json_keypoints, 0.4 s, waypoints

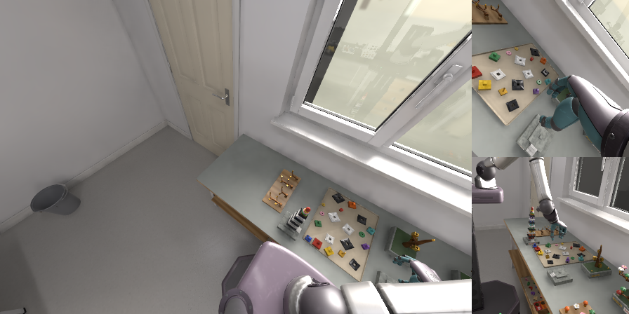R 423 -336 226, 0 0 -100, 96 29 0, 50, tips 15 14 124, 24 80 125, 6 79 125, -10 40 66, -21 39 60. Base. Camera 1 196 1033, 47 37 -80, 61 -79 0
{"arm": {"points": [422.3, -336.3, 345.5, 389.0, -346.1, 225.4, 456.1, -325.8, 225.6], "thumb": [14.9, 14.3, 124.3], "index": [23.6, 79.6, 125.2], "middle": [6.3, 79.4, 124.9], "ring": [-10.1, 40.1, 66.4], "little": [-21.4, 39.0, 60.0]}, "base": [0.0, 0.0, 0.000]}

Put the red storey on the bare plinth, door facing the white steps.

{"arm": {"points": [422.7, -335.9, 245.7, 389.5, -345.7, 125.6, 456.5, -325.4, 125.9], "thumb": [15.0, 14.1, 124.3], "index": [23.5, 79.5, 124.9], "middle": [6.2, 79.5, 124.8], "ring": [-10.1, 40.2, 66.5], "little": [-21.1, 38.8, 59.6]}, "base": [0.1, 0.0, 0.000]}
